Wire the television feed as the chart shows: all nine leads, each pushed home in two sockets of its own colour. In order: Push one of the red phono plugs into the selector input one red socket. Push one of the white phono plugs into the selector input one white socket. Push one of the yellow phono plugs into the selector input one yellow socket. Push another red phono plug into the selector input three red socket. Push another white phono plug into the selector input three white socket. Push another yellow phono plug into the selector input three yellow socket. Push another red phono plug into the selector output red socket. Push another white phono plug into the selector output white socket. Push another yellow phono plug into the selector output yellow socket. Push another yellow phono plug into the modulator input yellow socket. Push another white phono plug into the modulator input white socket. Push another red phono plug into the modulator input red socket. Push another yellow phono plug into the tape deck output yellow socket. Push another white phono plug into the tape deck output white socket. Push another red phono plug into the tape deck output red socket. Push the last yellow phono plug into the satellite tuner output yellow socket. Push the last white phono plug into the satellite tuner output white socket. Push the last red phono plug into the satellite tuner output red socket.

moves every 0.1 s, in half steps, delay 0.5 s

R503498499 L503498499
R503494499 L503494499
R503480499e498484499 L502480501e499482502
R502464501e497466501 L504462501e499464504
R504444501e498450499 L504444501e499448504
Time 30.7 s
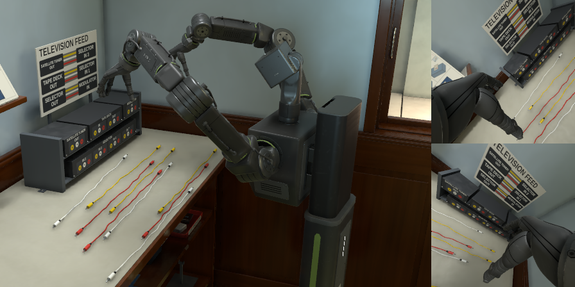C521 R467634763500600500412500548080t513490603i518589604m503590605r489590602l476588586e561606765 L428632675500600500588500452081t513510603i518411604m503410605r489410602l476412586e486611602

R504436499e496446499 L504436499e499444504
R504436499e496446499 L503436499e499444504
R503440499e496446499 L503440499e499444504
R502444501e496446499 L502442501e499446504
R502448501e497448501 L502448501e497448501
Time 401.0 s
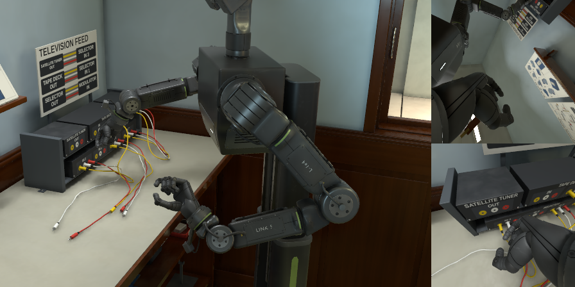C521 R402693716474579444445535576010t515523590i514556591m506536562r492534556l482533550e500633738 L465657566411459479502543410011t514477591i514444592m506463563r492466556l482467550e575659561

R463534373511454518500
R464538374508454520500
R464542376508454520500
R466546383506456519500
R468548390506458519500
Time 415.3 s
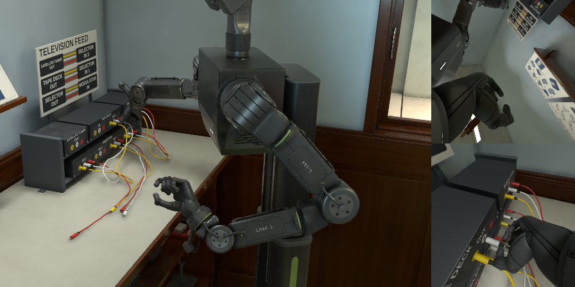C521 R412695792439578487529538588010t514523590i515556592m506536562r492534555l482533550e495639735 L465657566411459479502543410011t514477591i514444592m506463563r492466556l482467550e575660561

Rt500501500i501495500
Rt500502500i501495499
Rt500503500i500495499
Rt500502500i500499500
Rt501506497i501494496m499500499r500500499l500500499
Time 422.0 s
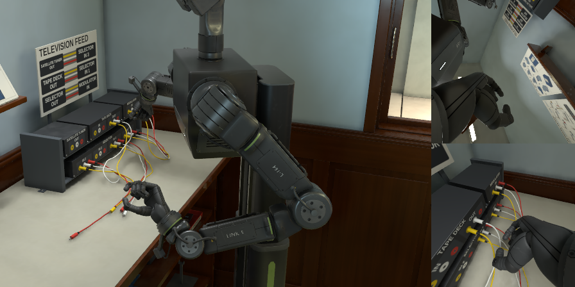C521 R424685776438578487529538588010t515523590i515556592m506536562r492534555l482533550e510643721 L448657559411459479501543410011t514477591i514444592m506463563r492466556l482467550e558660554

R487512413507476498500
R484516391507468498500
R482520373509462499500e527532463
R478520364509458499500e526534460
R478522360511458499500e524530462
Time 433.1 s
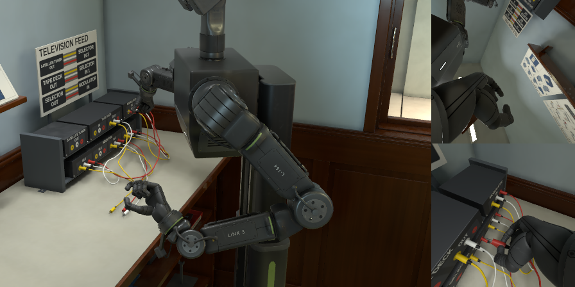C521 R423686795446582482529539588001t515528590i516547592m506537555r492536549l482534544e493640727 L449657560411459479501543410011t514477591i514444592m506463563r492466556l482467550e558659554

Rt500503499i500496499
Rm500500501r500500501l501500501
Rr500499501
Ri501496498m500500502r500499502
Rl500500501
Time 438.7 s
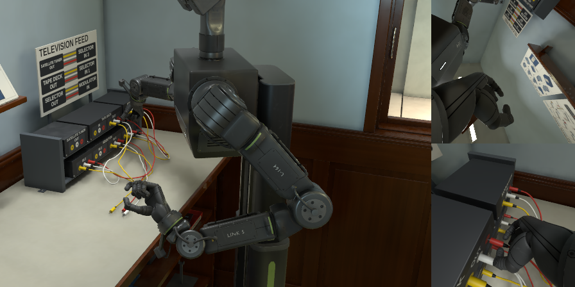C521 R413695799440579487532539586010t514524591i514556591m505536562r492534554l482533549e480641727 L449657559411459479501543410011t514477591i514444592m506463563r492466556l482467550e558659554

Rt500502500i500498501
Rt500505500i500496501
Ri500495501
Ri501495500
Ri501494500
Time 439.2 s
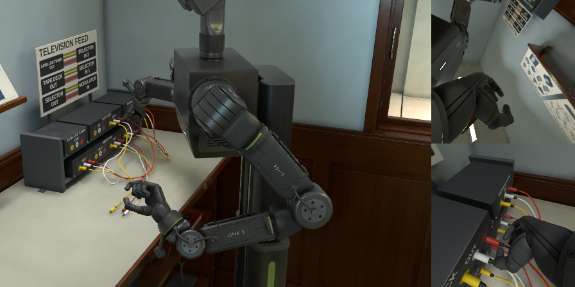C521 R415695799438577487529539587010t514524591i514556591m505536562r492533555l482533550e484643726 L449657559411459479501543410011t514477591i514444592m506463563r492466556l482467550e558659554

Ri501494500
Rt500501500i500494500
Rt501503500i501494499
Rt501504500
Rt500502500i500499499
Rt501506496i502492495
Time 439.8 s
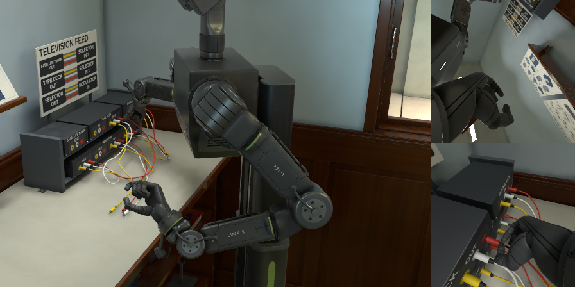C521 R415695799438577487529539587001t514529591i515549592m505536562r492533555l482533550e484643726 L449657559411459479501543410011t514477591i514444592m506463563r492466556l482467550e558659554

Rt501507496m500500498r500501498l500500498
Rt500506497i500492496m500500497r500500498
R490498499t500506497i497495497r500500497
R487500502i498497499m500500498r500500498l501500498
R486500504t501505498i500496498m500500498
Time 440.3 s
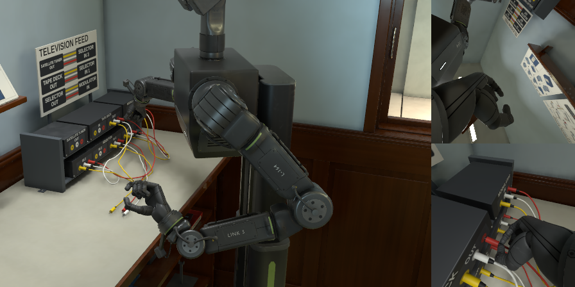C521 R415695799438577487529539587000t514530591i516545593m505536562r492533555l482533550e484643726 L449657559411459479501543410011t514477591i514444592m506463563r492466556l482467550e558659554

R489500502r500501499
R487500502
R485500501t501504499i500497499
R487502502m500500501
R487502502t502505498i501496498l500500501
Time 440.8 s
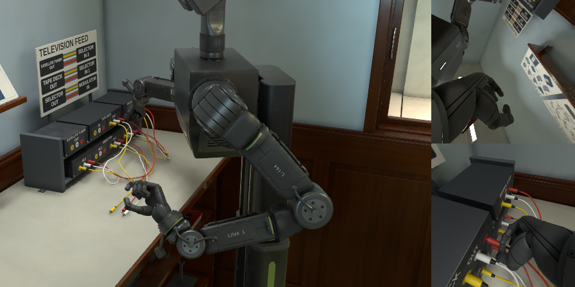C521 R414694799438577487529539588000t514532590i517541590m505536559r492534552l482533547e484643727 L449657559411459479501543410011t514477591i514444592m506463563r492466556l482467550e558659554

hold
Rt502504499i501497499
R506506496t501504499r500500501
R513506494
R513508492t501501500i499501500m500500501r500500502l500500501
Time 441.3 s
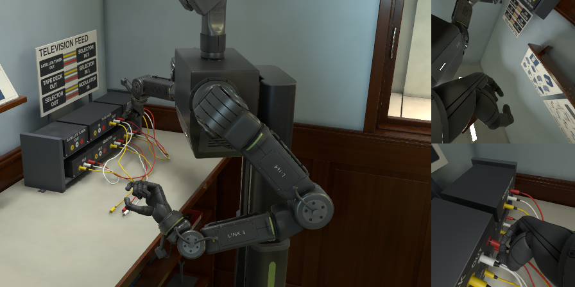C521 R412693800438577487529539588000t513532589i516541590m505536558r492534551l482533546e481642727 L449657559411459479501543410011t514477591i514444592m506463563r492466556l482467550e558659554

Rt500496500i498508501m500500503
R506506496t500492501i498514501m500500504r500499503l500500501
Rt500492501i498515502r499500502l500500501
Ri498515503l500500501
Rt500498500i498507501r500500501l500500501
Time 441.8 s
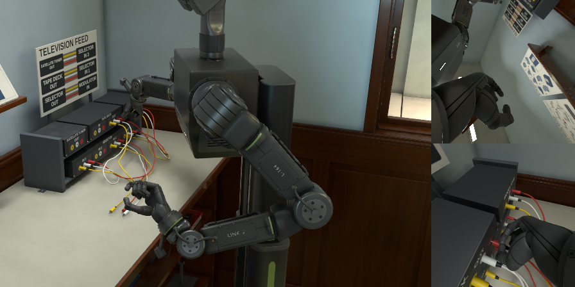C521 R412694800438577487529538588000t515532590i518540590m505537558r492534552l482533547e481642727 L449657559411459479501543410011t514477591i514444592m506463563r492466556l482467550e558659554

Ri499501500l500500501
Ri500498500
hold
hold
R508500496e511496504
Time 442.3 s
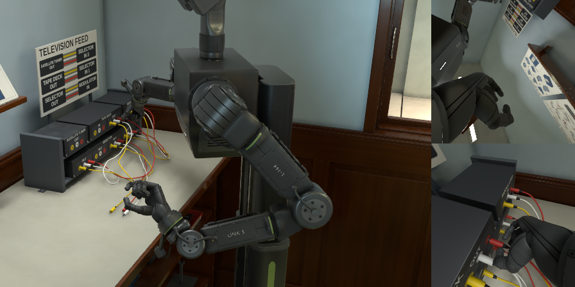C521 R413695800438577487529539587010t515524591i515557592m505536562r491534555l482533549e482643727 L449657560411459479501543410011t514477591i514444592m506463563r492466556l482467550e558659554

R513500492
R515498492
hold
hold
hold
hold
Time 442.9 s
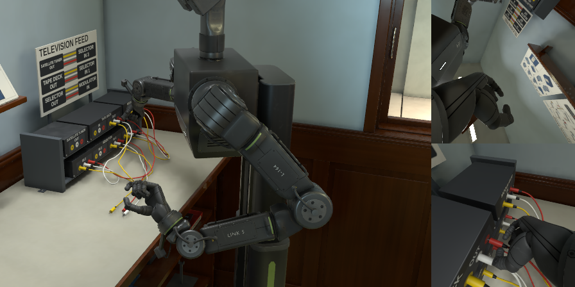C521 R414695799438577487529539587010t515524591i515556592m505536562r492534556l482533550e482642727 L448657559411459479501543410011t514477591i514444592m506463563r492466556l482467550e558659554

Rt500504500i500495500
hold
Ri500495500
Rt500502500i501495500
Ri501495500
Rt500501500i501495500
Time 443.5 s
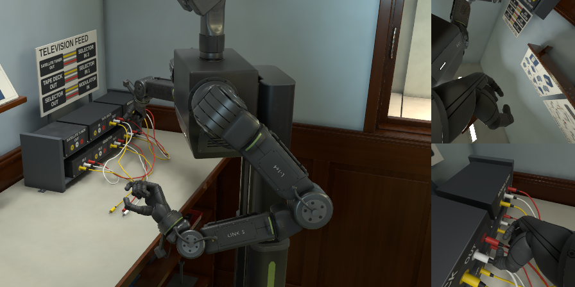C521 R415695799438577487529539588010t515524591i515556592m505536562r492534556l482533550e485642727 L449657559411459479501543410011t514477591i514444592m506463563r492466556l482467550e558660554

Rt500503500i500495500
Rt500504500i500495500
Rt500504500
Rt500500499i500499499
Rt500505497i501494496m500500499r500500499
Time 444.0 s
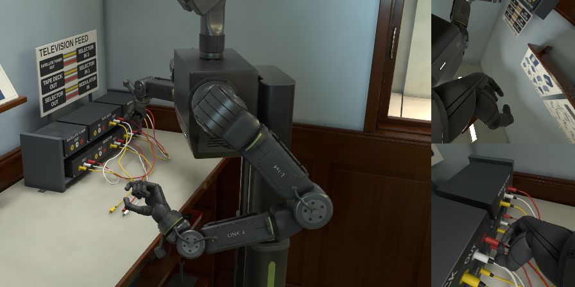C521 R415695799438577487529539587001t515528591i516548592m505536562r492534556l482533550e485642727 L449657559411459479501543410011t514477591i514444592m506463563r492466556l482467550e558660554

Rm500500498r500500498l501500499
R496498499
R489498501t501506497m500500498r500500498l500500498
R485498501i502493496m500500498r500500498l500500498
R482496502t502507497i502492496m500500498l500500498
